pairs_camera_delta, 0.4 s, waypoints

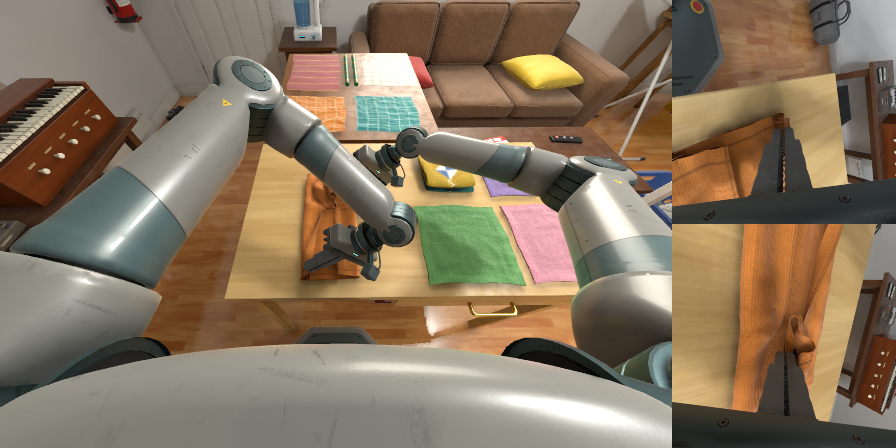R 8 -105 712, -70 38 60, -71 -38 -59, 2. L -66 108 581, -71 42 57, -71 -40 -58, 4. Base. Head 0 57. Camera 1339, 0 -54 -84

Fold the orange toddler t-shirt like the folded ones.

R: position x=-3 y=+1 z=+0 grip=-2 | L: position x=-2 y=+0 z=+0 rotation rx=+0.0 ry=-0.1 rz=+0.0 grip=-4 | base forward=+0 left=+0 turn_left=+0.0 | head pan=+0.0 tilt=-0.1
